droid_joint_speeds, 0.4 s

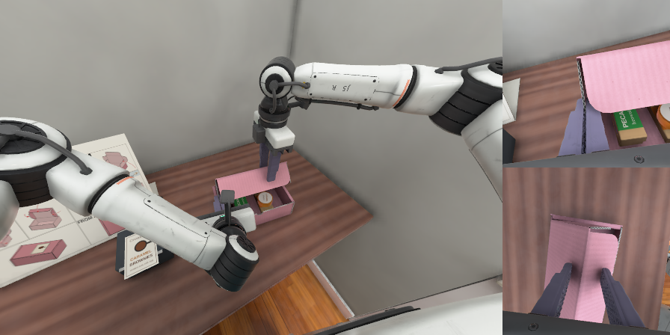R joints 102 34 -96 94 -82 88 -37, 492 -146 190, 5 0 -100, -99 -12 -5, 46. L joints 95 -1 -122 118 -146 100 134, 468 9 122, 86 9 -50, 9 -100 -2, 2. Torso joints 366. Base. Head -13 43. Camera 149 -19 541, 71 -16 -68, -22 -97 0

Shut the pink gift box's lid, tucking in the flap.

[0.02, 0.11, -0.10, 0.27, -0.31, -0.29, 0.20, 0.75, 0.00, 0.01, 0.00, 0.00, 0.00, -0.01, -0.01, 1.00, -0.002, 0.000, 0.000, 0.000, 0.00, 0.00]
